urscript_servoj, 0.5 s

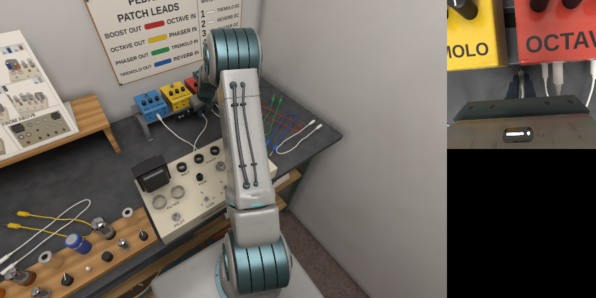R joints 21 42 4 90 10 30 -31, 673 -174 44, 34 3 -94, 7 -100 0, 11. Torso joints 518. Base. Head -30 50. Camera -10 111 666, 56 -32 -76, -50 -87 0
servoj([0.3679, 0.7405, 0.0666, 1.5747, 0.1802, 0.5158, -0.5366])
rq_move(231)
set_torso([0.518])
set_base([0.000, 0.000, 0.0000])
set_head([-0.5225, 0.8663])

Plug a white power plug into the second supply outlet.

servoj([0.3518, 0.7718, 0.0577, 1.5159, 0.1749, 0.5428, -0.5203])
rq_move(255)
